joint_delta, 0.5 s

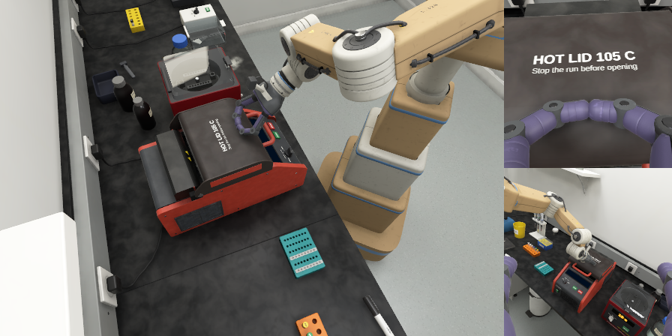R joints 127 75 -92 144 -16 17 -160, 260 -88 685, 19 96 -19, 97 -15 20, 126, tips 0 -74 146, 0 74 147. L joints 69 52 -94 99 -71 -65 -89, 458 486 248, 52 55 -66, 73 -68 1, 0, tips 0 7 129, 0 -5 130. Torso joints 753. Camera 203 936 878, 23 -48 -85, -91 -42 -1

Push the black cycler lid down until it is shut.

R498498499497500500498500 L499499495494517503487500t500497499i500506498
